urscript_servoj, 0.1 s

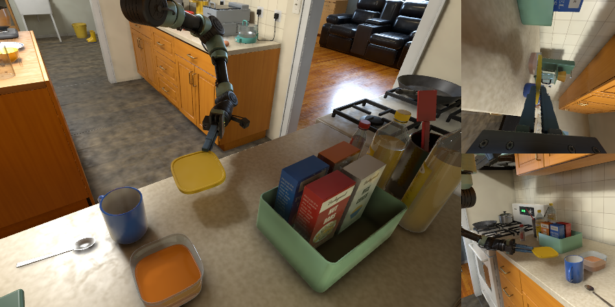R joints -159 75 139 118 0 31 50, 262 227 94, 99 -2 -15, 15 0 99, 8. Torso joints 692. Camera 826 386 504, -80 -13 -58, -19 98 4
servoj([-2.7759, 1.3115, 2.4256, 2.0636, -0.0037, 0.5460, 0.8756])
rq_move(229)
set_torso([0.692])

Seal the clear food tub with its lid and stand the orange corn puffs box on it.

servoj([-2.6896, 1.2752, 2.3460, 2.1519, -0.0333, 0.3365, 0.8300])
rq_move(255)
